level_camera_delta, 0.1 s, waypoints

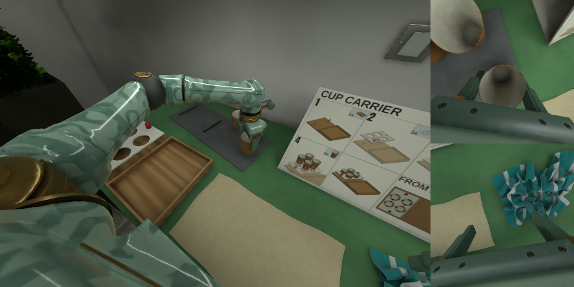R 391 313 -11, 0 100 0, 83 0 -56, 110. L 137 410 410, 15 99 3, 23 0 -97, 69. Base. Head 34 46. Camera 489, 0 72 70, 100 0 0

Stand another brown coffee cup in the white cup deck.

R500500500500500500500 L493482501501500500497 B500500500 E497502
